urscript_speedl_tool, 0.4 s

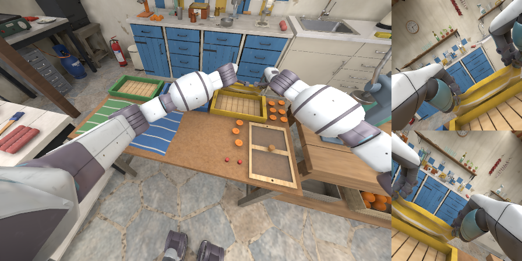R 391 473 663, 11 90 41, 24 -43 87, 0, tips 21 48 154, 32 62 155, 5 60 154. L 205 477 709, 11 91 40, -24 42 -88, 0, tips 21 -53 151, 31 -70 154, 6 -69 151. Base. Head 15 54. Camera 596, 0 81 58, 100 0 0

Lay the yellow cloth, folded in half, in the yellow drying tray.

speedl(in_tool([0.001, -0.078, 0.007, 0.00, 0.00, 0.00]), a=5) # right
rq_move(255) # right
set_thumb([0.000, 0.000, 0.000]) # right
set_index([0.000, 0.000, 0.000]) # right
set_middle([0.000, 0.000, 0.000]) # right
speedl(in_tool([0.001, 0.080, 0.004, 0.00, 0.00, 0.00]), a=5) # left
rq_move(255) # left
set_thumb([0.000, 0.000, 0.000]) # left
set_index([0.000, 0.000, 0.000]) # left
set_middle([0.000, 0.000, 0.000]) # left
set_base([0.000, 0.000, 0.000])
set_head([0.00, 0.00])
